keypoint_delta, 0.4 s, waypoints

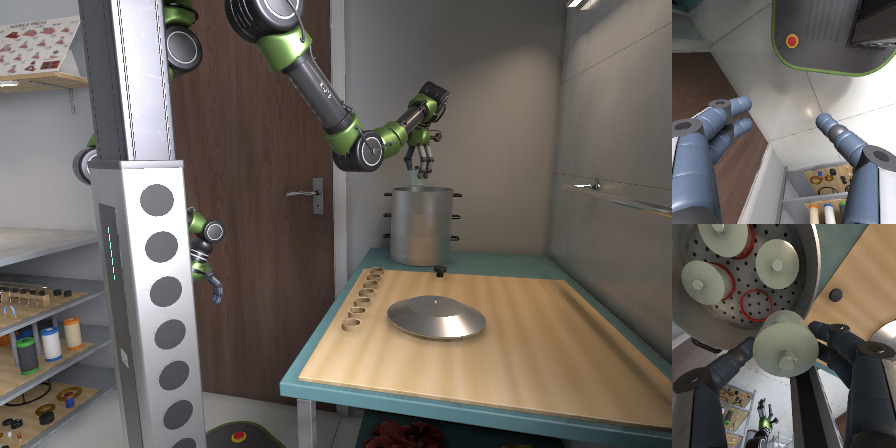R 261 55 1216, 0 100 -1, 38 -1 -93, 48, tips 0 -33 145, 12 31 146, -12 33 146. L -425 452 1121, 10 99 10, -71 15 -69, 64, tips 0 41 145, 12 -40 146, -12 -40 146. Base. Camera 1163, 0 18 98, 100 1 0

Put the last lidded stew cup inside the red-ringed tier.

R491553550500500485498501517t500512498i500489498m500488498 L500500500496501497503499503t500500500i500500500m500500500 B500500500
